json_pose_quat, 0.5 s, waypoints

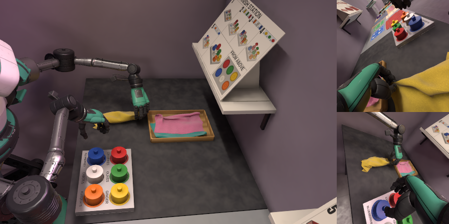R 410 54 932, -1 -1 -100, 74 67 -1, 49, tips 15 14 124, 21 79 126, 4 79 125, -13 79 122, -28 81 109. L 585 279 822, 1 -1 -100, -25 97 -1, 0, tips 14 -45 122, 21 -56 126, 4 -56 124, -13 -52 122, -27 -54 109. Base. Camera 545 -733 1694, 14 76 -64, 99 -11 10
{"right": {"position": [0.410, 0.054, 0.932], "rotation": [0.001, -0.405, -0.914, 0.004], "gripper": 0.049, "thumb": [0.015, 0.014, 0.124], "index": [0.021, 0.079, 0.126], "middle": [0.004, 0.079, 0.125], "ring": [-0.013, 0.079, 0.122], "little": [-0.028, 0.081, 0.109]}, "left": {"position": [0.585, 0.279, 0.822], "rotation": [0.004, -0.128, 0.992, -0.005], "gripper": 0.000, "thumb": [0.014, -0.045, 0.122], "index": [0.021, -0.056, 0.126], "middle": [0.004, -0.056, 0.124], "ring": [-0.013, -0.052, 0.122], "little": [-0.027, -0.054, 0.109]}, "base": [0.000, 0.000, 0.000]}

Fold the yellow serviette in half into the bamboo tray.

{"right": {"position": [0.405, 0.154, 0.915], "rotation": [0.000, -0.258, -0.966, -0.001], "gripper": 0.047, "thumb": [0.015, 0.015, 0.124], "index": [0.021, 0.078, 0.126], "middle": [0.004, 0.078, 0.125], "little": [-0.028, 0.080, 0.109]}, "left": {"position": [0.584, 0.278, 0.822], "thumb": [0.017, -0.059, 0.116], "index": [0.021, -0.043, 0.121], "middle": [0.005, -0.053, 0.122]}}
